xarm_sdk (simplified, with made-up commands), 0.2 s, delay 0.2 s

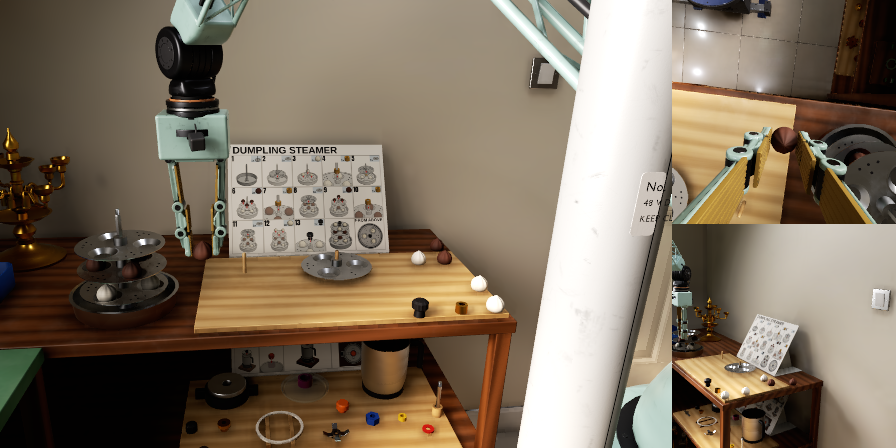R 727 482 174, 0 -2 -100, 2 100 -2, 36. Camera -272 401 546, 93 -16 -32, -16 -99 3
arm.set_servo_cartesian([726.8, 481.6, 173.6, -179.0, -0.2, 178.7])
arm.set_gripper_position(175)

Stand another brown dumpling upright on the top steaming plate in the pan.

arm.set_servo_cartesian([749.2, 580.1, 187.9, -180.0, -0.2, 178.2])
arm.set_gripper_position(147)
